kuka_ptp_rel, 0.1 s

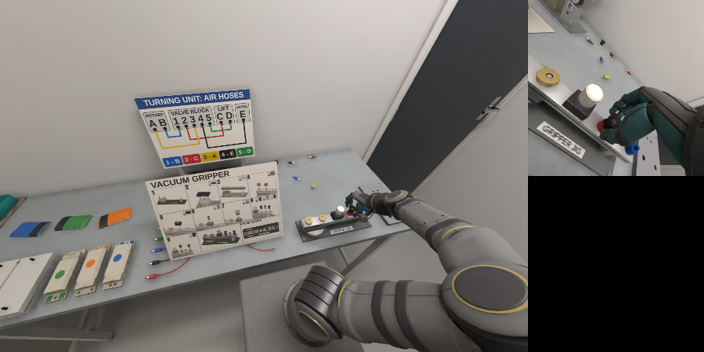R joints -39 -29 -94 130 6 25 -63, 311 -262 949, 3 -1 -100, 100 -6 3, 29, tips 13 17 104, 19 58 105, 3 58 105. Torso joints 545. Base. Camera 17 141 1518, 68 -15 -72, -21 -98 0

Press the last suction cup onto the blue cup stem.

GRIP(34.9)
SET_thumb({thumb_x 0.0, thumb_y 1.0, thumb_z -0.1})
SET_index({index_x -1.0, index_y 0.1, index_z 0.8})
